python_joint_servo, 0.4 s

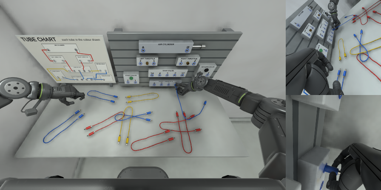R joints 65 46 -90 67 112 -35 121, 640 -223 60, 53 82 -23, -4 -25 -97, 1, tips 12 30 90, 15 49 92, 5 38 52, -8 36 47, -19 35 43. L joints 116 92 -125 120 112 -44 -49, 420 306 195, 16 -7 -98, -47 87 -14, 14, tips 14 -21 91, 14 -58 91, 5 -36 63, -8 -34 56, -18 -33 50. Torso joints 709. Base. Head 0 52. Camera 127 0 613, 62 0 -78, 0 -100 0
right.servo_j([1.138, 0.809, -1.562, 1.174, 1.960, -0.618, 2.117])
right.gripper.move(0.001)
right.move_thumb(0.012, 0.030, 0.090)
right.move_index(0.015, 0.049, 0.092)
right.move_middle(0.005, 0.038, 0.052)
right.move_ring(-0.008, 0.036, 0.047)
right.move_little(-0.019, 0.035, 0.043)
left.servo_j([2.024, 1.611, -2.189, 2.086, 1.961, -0.764, -0.862])
left.gripper.move(0.014)
left.move_thumb(0.014, -0.021, 0.091)
left.move_index(0.014, -0.058, 0.091)
left.move_middle(0.005, -0.036, 0.063)
left.move_ring(-0.008, -0.034, 0.056)
left.move_little(-0.018, -0.033, 0.050)
torso.move(0.709)
base.move(0.000, 0.000, 0.000)
head.move(-0.001, 0.900)

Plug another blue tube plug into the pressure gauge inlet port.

right.servo_j([1.141, 0.816, -1.566, 1.189, 1.952, -0.616, 2.129])
right.move_thumb(0.016, 0.035, 0.087)
right.move_index(0.017, 0.041, 0.088)
right.move_ring(-0.009, 0.036, 0.047)
right.move_little(-0.019, 0.035, 0.042)
left.servo_j([2.025, 1.614, -2.188, 2.088, 1.960, -0.765, -0.862])
left.gripper.move(0.015)
left.move_thumb(0.014, -0.020, 0.091)
left.move_ring(-0.008, -0.034, 0.055)
head.move(-0.002, 0.897)
